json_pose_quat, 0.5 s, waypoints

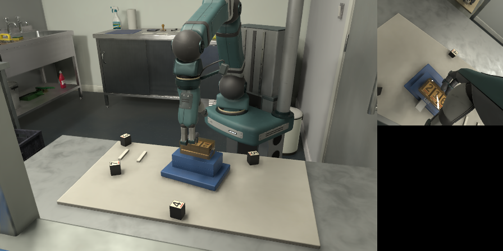R 450 261 965, -51 -27 -82, 72 39 -58, 69, tips 15 -10 124, 23 72 100, 4 75 106. Base. Camera 915 849 1321, -54 -73 -41, -80 60 -2
{"arm": {"position": [0.450, 0.261, 0.965], "rotation": [0.156, -0.487, -0.819, 0.261], "gripper": 0.069, "thumb": [0.015, -0.010, 0.124], "index": [0.023, 0.072, 0.100], "middle": [0.004, 0.075, 0.106]}, "base": [0.000, 0.000, 0.000]}

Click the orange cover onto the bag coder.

{"arm": {"position": [0.407, 0.245, 0.953], "rotation": [0.161, -0.486, -0.816, 0.271], "thumb": [0.015, -0.010, 0.123]}}
